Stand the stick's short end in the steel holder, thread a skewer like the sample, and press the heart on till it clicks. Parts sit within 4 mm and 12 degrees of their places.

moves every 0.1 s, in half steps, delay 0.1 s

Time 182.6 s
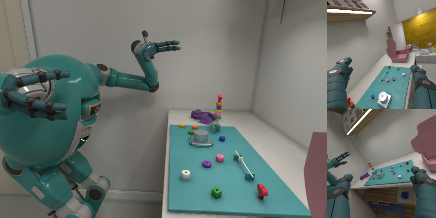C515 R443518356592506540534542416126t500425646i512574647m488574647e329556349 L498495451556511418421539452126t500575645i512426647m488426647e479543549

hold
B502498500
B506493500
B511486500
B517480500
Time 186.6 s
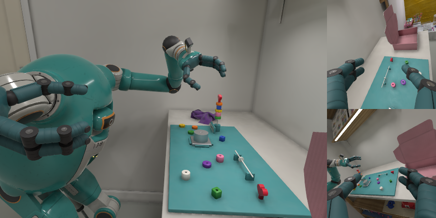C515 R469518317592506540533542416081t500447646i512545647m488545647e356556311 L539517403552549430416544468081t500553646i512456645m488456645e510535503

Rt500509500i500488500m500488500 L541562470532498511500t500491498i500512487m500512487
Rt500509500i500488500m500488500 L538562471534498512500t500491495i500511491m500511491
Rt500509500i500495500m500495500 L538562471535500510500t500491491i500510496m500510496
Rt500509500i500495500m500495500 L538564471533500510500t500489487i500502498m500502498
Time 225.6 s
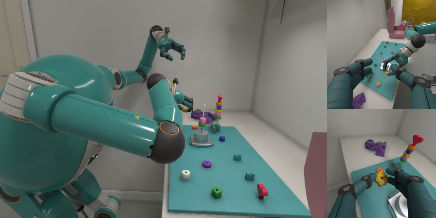C515 R523552454553555565584477451021t500480646i512518646m488520647e502545346 L513499477544553427410523462040t500529646i512472647m488472647e459529552

R513446409500528500500i500501500m500497499
R520450416498526499500
R526460433497522501500t500501500m500498499
R529474461499516502500
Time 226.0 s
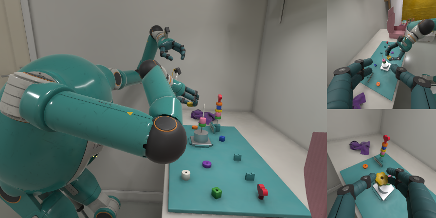C515 R526540435565554553572477435022t500480645i512519646m488520647e501538335 L513499477544553427410523462040t500529646i512472647m488472647e459529552

R526488488500510500500t500502500m500497499
hold
R504500501500502500500m500498499
R500500500
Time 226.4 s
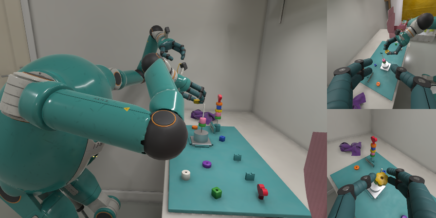C515 R531536430569555548567477429022t500480646i512519646m488520647e501535334 L513499477544553428410523462040t500529646i512472647m488472647e459529552

hold
R505500504
R521500514499500497500t500501500m500498500
R532502522
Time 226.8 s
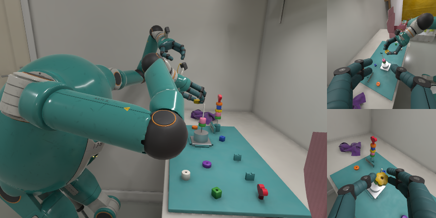C515 R531536430569555547567477429022t500480646i512519646m488520647e501535334 L513499477544553428410523462040t500529646i512472647m488472647e459529552

R534504525
R529506521
R517506512
R507508505
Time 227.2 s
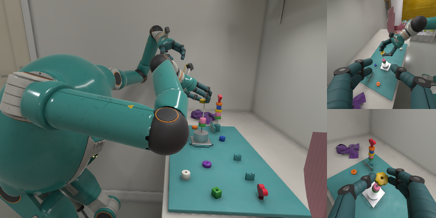C515 R538537435569554547566476429023t500480646i512519646m488520647e502535338 L513499477544553428410523462040t500529646i512472647m488472647e459529552

R502510501
R500516500
R500528500
R498542499
